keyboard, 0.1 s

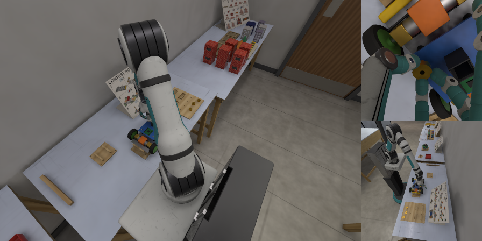R -186 760 577, 0 100 -1, -55 -1 -84, 20, tips 0 -17 146, 89 -29 146, 11 15 146, -10 15 146, -90 -29 145. Base. Camera 1735, 0 81 59, 100 0 0

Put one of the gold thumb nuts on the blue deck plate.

> d1 f2 w1 x15
